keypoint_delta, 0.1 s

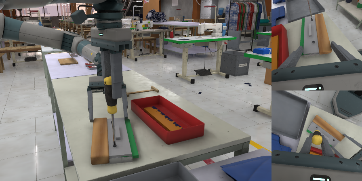R -65 201 605, 0 100 0, -58 0 82, 31. L -104 352 780, 11 64 -76, -99 0 -14, 111. Base. Camera 389, -1 31 95, 100 2 0

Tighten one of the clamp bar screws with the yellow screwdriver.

R501503498470501521531501477 L500500500505500501496500500 B500500500
